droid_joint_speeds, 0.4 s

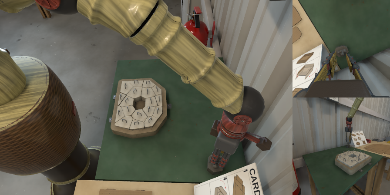R joints 29 46 28 60 0 46 -166, 665 -347 103, 0 0 -100, 67 74 0, 36. Torso joints 418. Base. Camera 436 -567 780, 7 60 -80, 97 -23 -9

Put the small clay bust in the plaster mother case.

[0.00, -0.01, 0.00, 0.01, 0.00, -0.01, 0.00, 0.73, 0.000, 0.000, 0.000, 0.000]
